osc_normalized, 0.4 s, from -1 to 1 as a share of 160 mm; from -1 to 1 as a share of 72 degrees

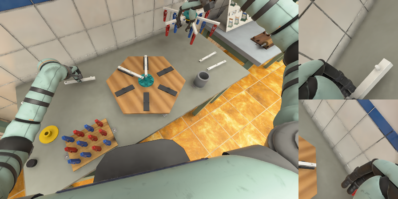R 585 -259 290, 0 1 -100, 82 58 0, 25, tips 12 21 104, 18 59 106, 3 59 105. L 581 273 57, 0 0 -100, -100 -2 0, 9, tips 13 -27 105, 17 -49 106, 3 -49 106. Base. Camera 108 -14 587, 46 -11 -88, -19 -98 2

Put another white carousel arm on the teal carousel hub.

[0.000, 0.000, 0.000, 0.000, 0.000, 0.000, 0.38, 0.000, 0.000, 0.000, 0.000, 0.000, 0.000, 0.000, 0.000, 0.000, -0.241, -0.259, 0.220, -0.001, 0.001, -0.224, 1.00, 0.000, 0.000, 0.000, 0.000, 0.000, 0.000, 0.000, 0.000, 0.000, 0.000, 0.000, 0.000]
